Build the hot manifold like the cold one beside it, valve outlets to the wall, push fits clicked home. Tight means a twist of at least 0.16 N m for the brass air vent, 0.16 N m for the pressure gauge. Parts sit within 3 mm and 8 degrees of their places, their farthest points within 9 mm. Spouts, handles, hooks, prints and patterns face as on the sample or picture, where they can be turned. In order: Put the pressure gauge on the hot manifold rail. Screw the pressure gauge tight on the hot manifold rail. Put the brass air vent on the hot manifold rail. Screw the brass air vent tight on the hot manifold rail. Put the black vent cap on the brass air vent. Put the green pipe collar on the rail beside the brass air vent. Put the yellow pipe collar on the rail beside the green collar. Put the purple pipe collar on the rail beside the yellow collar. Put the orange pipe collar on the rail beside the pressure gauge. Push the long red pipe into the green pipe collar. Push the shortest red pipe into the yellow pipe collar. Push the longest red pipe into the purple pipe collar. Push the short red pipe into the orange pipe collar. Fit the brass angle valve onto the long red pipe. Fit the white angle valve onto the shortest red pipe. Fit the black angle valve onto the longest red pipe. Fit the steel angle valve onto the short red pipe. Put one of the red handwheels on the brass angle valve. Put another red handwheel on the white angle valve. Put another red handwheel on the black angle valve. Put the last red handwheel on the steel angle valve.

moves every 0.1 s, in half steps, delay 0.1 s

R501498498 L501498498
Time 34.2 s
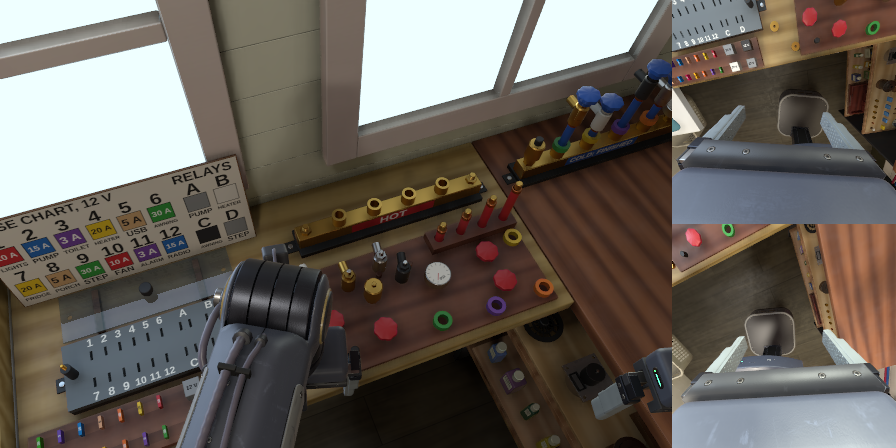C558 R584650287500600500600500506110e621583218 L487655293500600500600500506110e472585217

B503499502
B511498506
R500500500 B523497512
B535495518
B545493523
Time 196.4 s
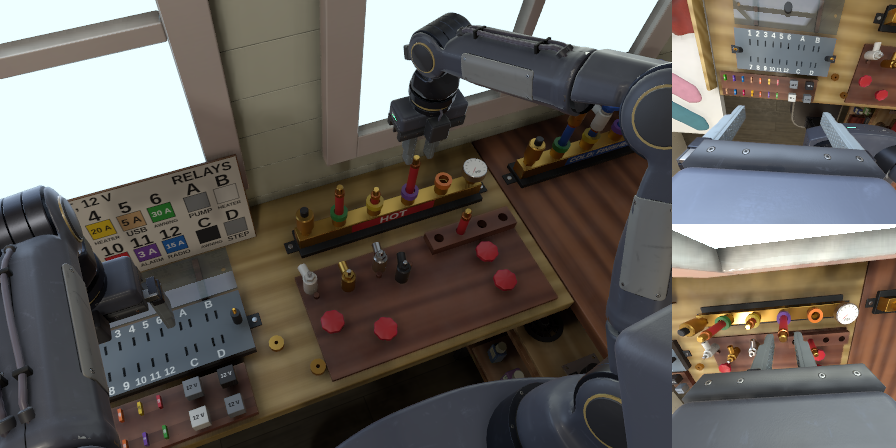C558 R534680398499600500594501534028e583595342 L434655309500600500594500534110e468583240

R564498458
R575530453
R572552454501500498500
R567558456
R551560465
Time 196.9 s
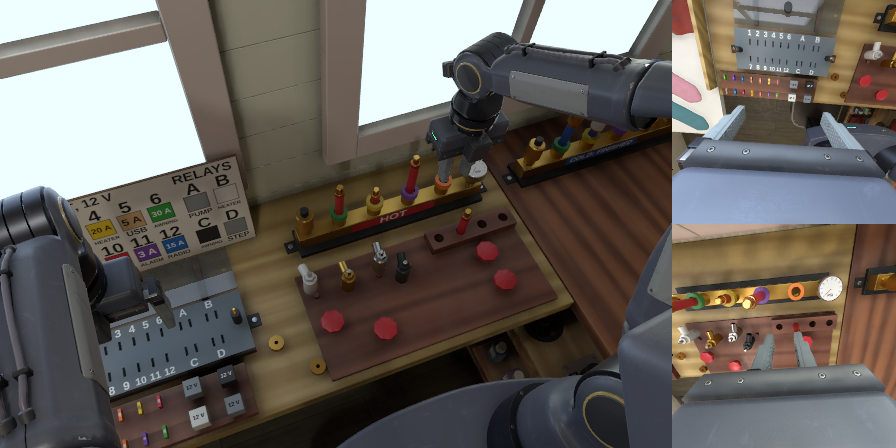C558 R550683388500600500594500534028e594589333 L434655309500600500594500534110e468583240

R534558478
R517544489
R506528494
R503514497
R501506498
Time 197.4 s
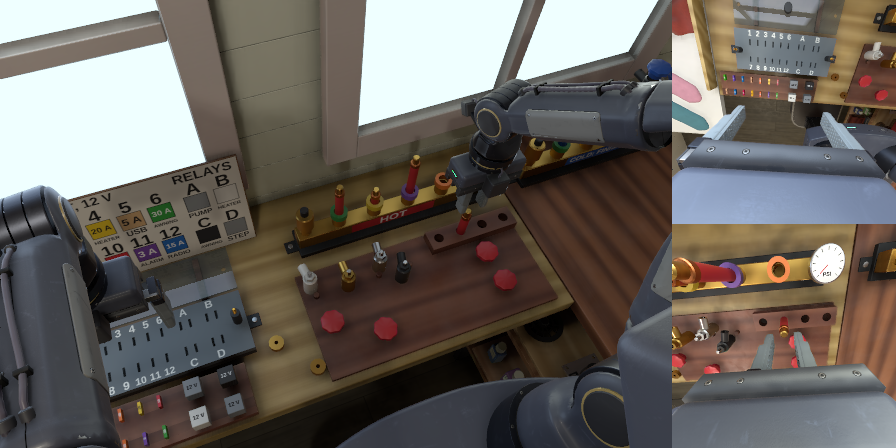C558 R558696383500600500594500534028e596589334 L434655309500600500594500534110e468583240

hold
hold
hold
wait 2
R503510499
R503520499
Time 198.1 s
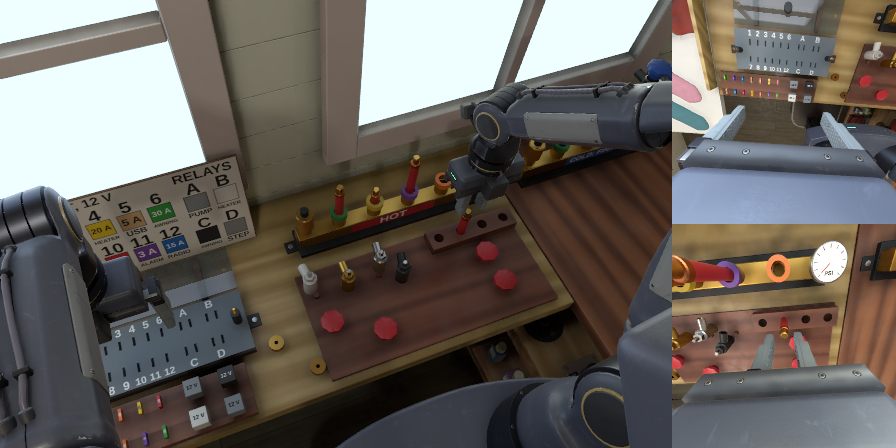C558 R558697383500600500594500534028e595590334 L434655309500600500594500534110e468583240

R503524499
R501520498
R501510498
hold
hold
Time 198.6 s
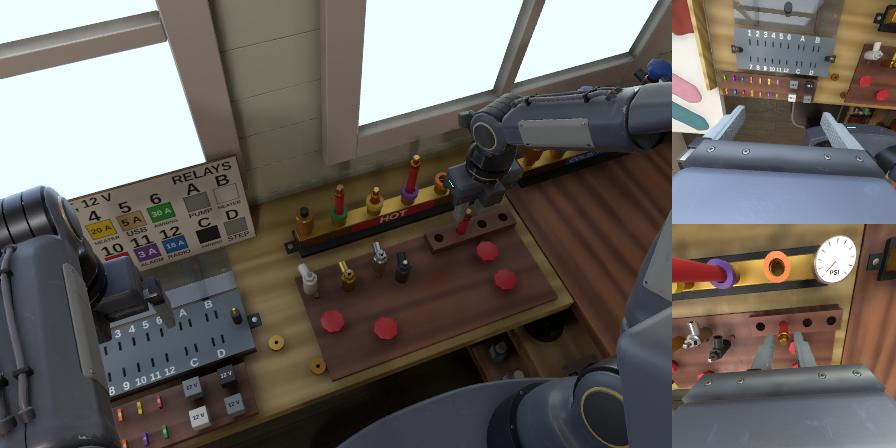C558 R558702383500600500594500534028e594591337 L434655309500600500594500534110e468583240

R501500498500500500472
hold
hold
hold
hold
hold
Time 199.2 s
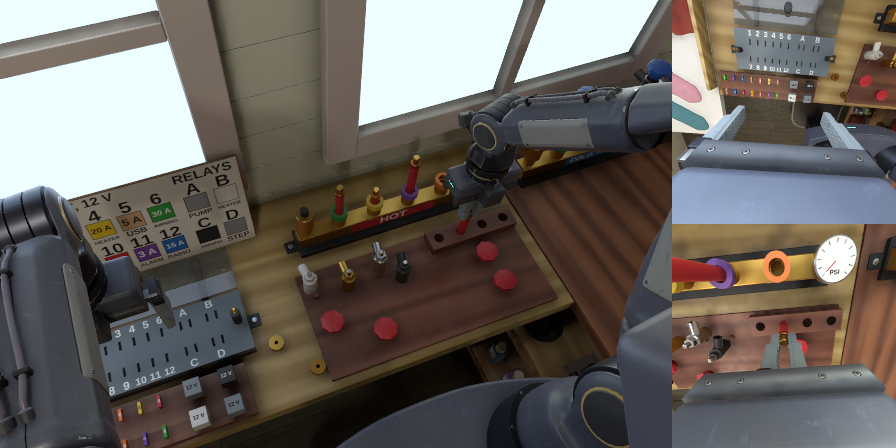C558 R558702383500600500594500534011e594591337 L434655309500600500594500534110e468583240

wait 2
R501488498
R501472498
R499446502
R498420506
R492416527
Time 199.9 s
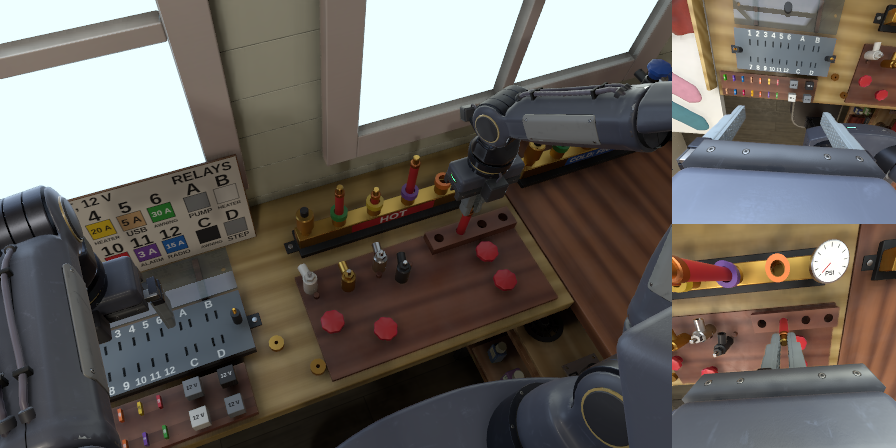C558 R558697383500600500594500534010e596590334 L434655309500600500594500534110e468583240

R481432559
R472460581
R473480580
R479494563e479528546
R489504536
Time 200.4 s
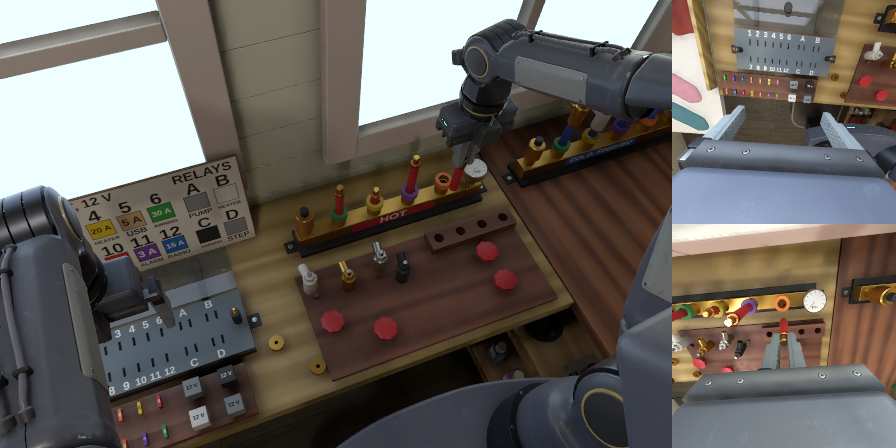C558 R553682398500600499594500534010e592592338 L434655309500600500594500534110e468583240

R496508518
R498506506
hold
hold
hold
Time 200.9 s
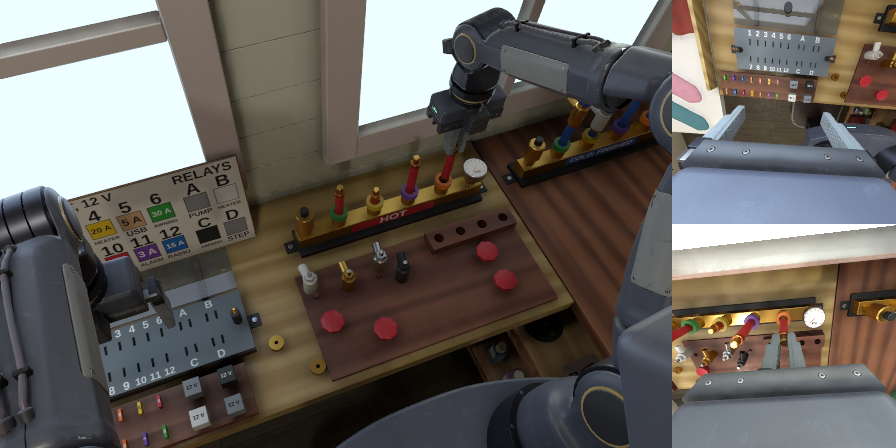C558 R551683404500600500594500534010e590595343 L434655309500600500594500534110e468583240

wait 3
R501506498
R501514498
R501522498
R501526498
R501530498
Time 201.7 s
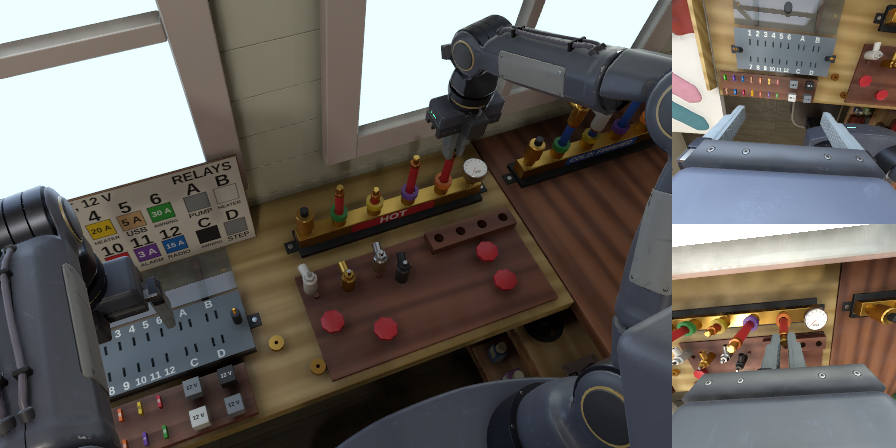C558 R551687404500600500594500534010e590596344 L434655309500600500594500534110e468583240

R503532499
R503528499
R501522498
hold
R501502498
